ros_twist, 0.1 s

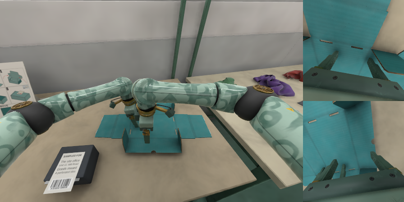R 477 17 875, 4 -1 -100, -100 2 -4, 100. L 589 76 817, 0 -21 -98, 100 -3 1, 89. Base. Head 0 41. Camera 193 0 1282, 76 0 -65, 0 -100 0

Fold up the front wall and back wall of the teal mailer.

right_twist: {linear: {x: -0.094, y: -0.042, z: 0.011}, angular: {x: 0.00, y: 0.00, z: 0.00}}
right_gripper: {position: 0.100}
left_twist: {linear: {x: 0.000, y: 0.000, z: 0.000}, angular: {x: 0.00, y: 0.00, z: 0.00}}
left_gripper: {position: 0.090}
cmd_vel: {linear: {x: 0.000, y: 0.000}, angular: {z: 0.00}}
head: {pan: 0.00, tilt: 0.00}
